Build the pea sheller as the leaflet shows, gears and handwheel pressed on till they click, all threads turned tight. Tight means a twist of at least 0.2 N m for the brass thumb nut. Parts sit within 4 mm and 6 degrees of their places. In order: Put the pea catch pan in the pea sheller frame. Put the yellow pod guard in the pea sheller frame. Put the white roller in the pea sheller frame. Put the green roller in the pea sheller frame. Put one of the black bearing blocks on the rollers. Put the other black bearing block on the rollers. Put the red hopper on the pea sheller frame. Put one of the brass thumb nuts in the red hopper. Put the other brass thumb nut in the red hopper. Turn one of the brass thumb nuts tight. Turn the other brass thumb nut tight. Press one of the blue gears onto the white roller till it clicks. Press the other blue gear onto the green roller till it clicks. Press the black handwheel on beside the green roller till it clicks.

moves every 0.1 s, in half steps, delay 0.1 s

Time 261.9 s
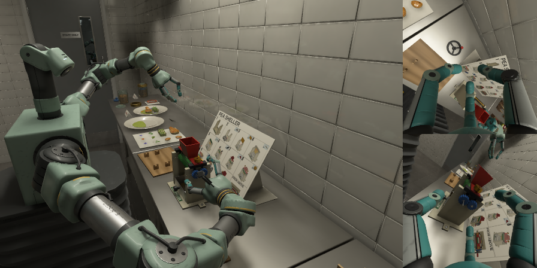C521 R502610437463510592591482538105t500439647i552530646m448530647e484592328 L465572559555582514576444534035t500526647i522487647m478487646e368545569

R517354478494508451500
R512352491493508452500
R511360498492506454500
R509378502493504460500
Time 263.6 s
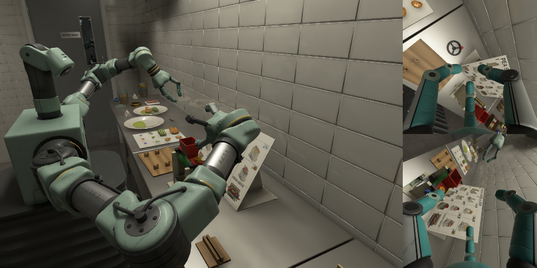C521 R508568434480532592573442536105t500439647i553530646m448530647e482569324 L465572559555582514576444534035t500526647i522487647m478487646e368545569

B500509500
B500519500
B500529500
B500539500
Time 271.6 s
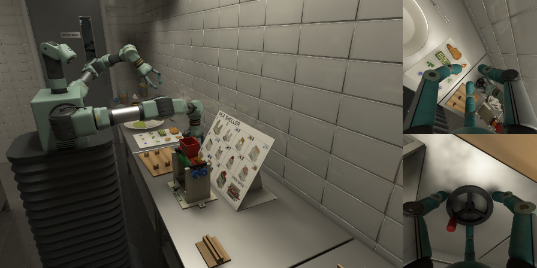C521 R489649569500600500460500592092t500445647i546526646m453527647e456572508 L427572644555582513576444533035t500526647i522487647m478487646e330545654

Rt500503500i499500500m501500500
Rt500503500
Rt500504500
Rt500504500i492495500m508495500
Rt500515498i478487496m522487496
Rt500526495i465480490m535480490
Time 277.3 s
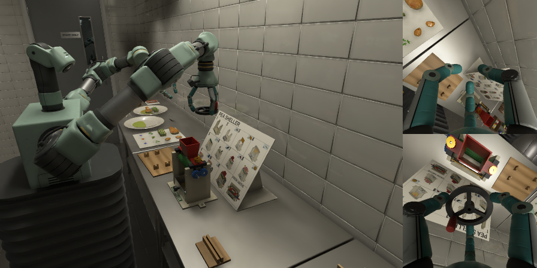C521 R505569492500600500460500592084t500449647i543525646m457525646e473522430 L460572575555582513576444532035t500526647i522487647m478487646e362545585

B500443500
B500450500
B500457499
B500465499
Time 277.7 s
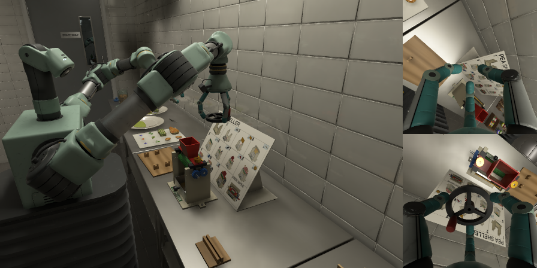C521 R515569470500600500460500592084t500449647i543525646m457525646e483522408 L470572552555582513576444532035t500526647i522487647m478487646e372545563

B500474500
B500484500
hold
hold
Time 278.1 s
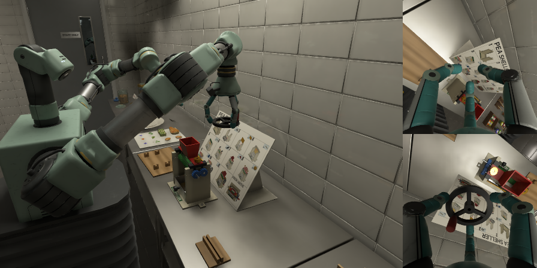C521 R520569458500600500460500592084t500449647i543525646m457525646e488522397 L475572541555582513576444532035t500526647i522487647m478487646e377545553

hold
hold
hold
hold
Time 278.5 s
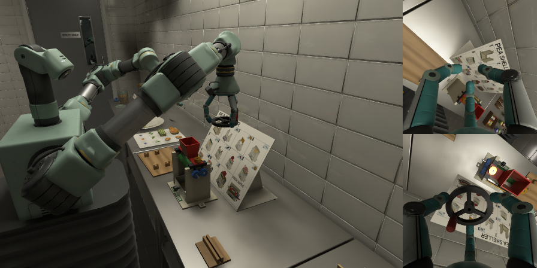C521 R519569461500600499460501592084t500449647i543525646m457525646e488522397 L474573543555582513576444533035t500526647i522487647m478487646e377545553

R496502485506504502500 L500496493
R488506483512508507500
R482518474523518512500
R480528463533524520500
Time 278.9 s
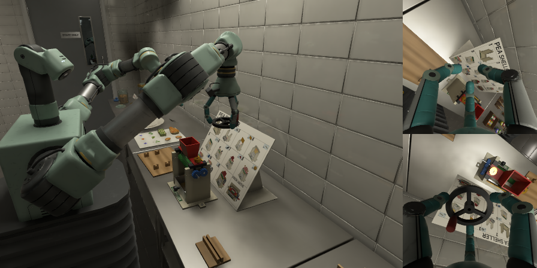C521 R519569458499600503462497593084t500449647i543525646m457525646e490522394 L475572542555582513576444532035t500526647i522487647m478487646e377545552

R479542454541530526500
R480552450544532531500
R480558453545534534500
R481560458544534535500
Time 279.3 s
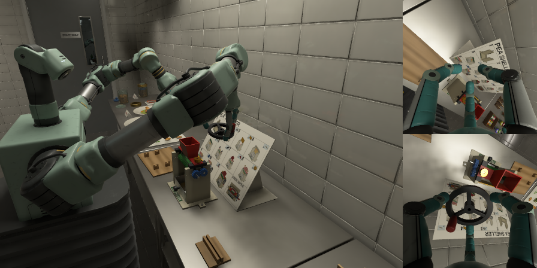C521 R515576453487596525480473594084t500449647i543524646m457525646e500531372 L474573542555582513576444532035t500526647i522487647m478487646e377545553

R480562463543532540500
R480564463542530541500
R482564464540528543500
R481564466539526544500
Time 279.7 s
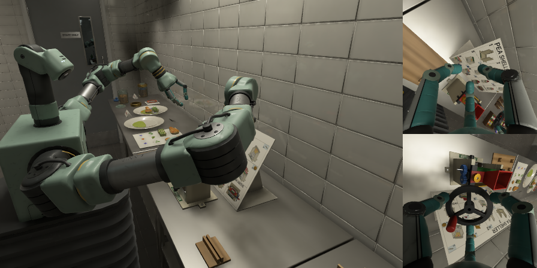C521 R512587447475581552507448585084t500449647i543524646m457525646e506551349 L474573542555582513576444532035t500526647i522487647m478487646e377545553

R480566470540524547500 L498496496
R480568473538522549500
R478570476537518550500
R477570480536516552500
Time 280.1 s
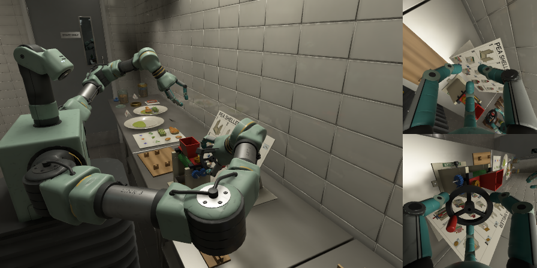C521 R509599442465557574536436567084t500449647i543524646m457525646e504572333 L474572542555582513576444532035t500526647i522487647m478487646e377545553

R474570485536514552500
R472568491535512554500
R470564497534508551500
R470558503531506548500
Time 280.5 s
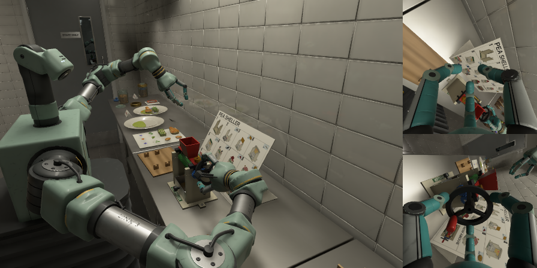C521 R504610440458528587562439549084t500449647i543524646m457525646e499592325 L474572542555582513576444532035t500526647i522487647m478487646e377545553

R474544508524504538500
R480528507517502528500
R488512506
R493504502505500506500
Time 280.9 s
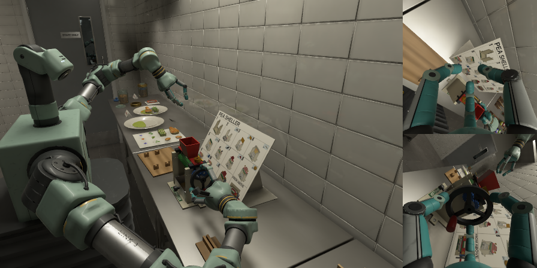C521 R500619441457503590577450539084t500449647i543524646m457525646e494607325 L474572542555582513576444532035t500526647i522487647m478487646e377545553

hold
hold
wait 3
R497496500
R496496502
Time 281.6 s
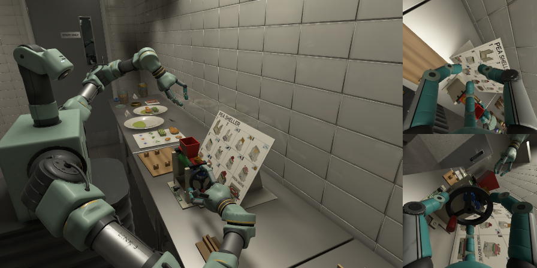C521 R500619441457500590579451537084t500449647i543524646m457525646e494609326 L474572542555582513576444532035t500526647i522487647m478487646e377545553

hold
hold
Ri464478487m536480488
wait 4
R496500499
R493500502
